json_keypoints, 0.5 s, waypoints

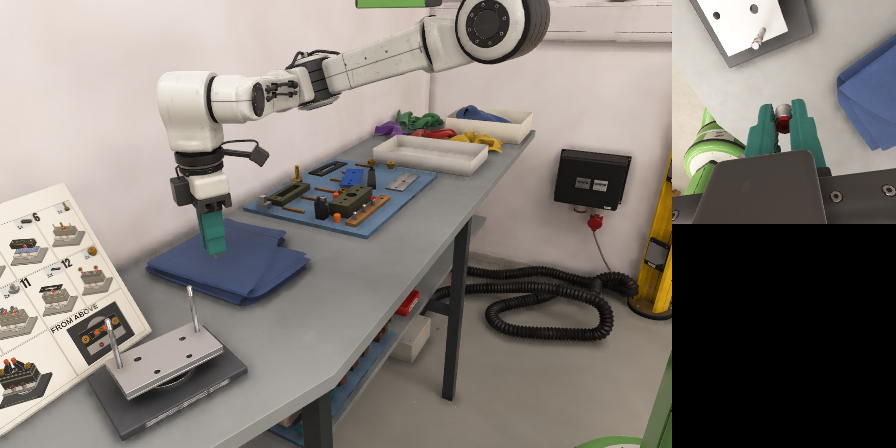R 664 329 1046, -1 -1 -100, 87 -50 0, 15. Base. Camera 139 822 1397, 47 -77 -42, -86 -51 -3
{"arm": {"points": [664.3, 329.6, 1165.9, 648.5, 337.2, 1045.9, 678.7, 319.9, 1045.9]}, "base": [0.0, 0.0, 0.000]}

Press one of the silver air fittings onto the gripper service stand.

{"arm": {"points": [658.2, 473.5, 1152.0, 649.1, 476.3, 1032.0, 668.0, 469.8, 1032.1]}}
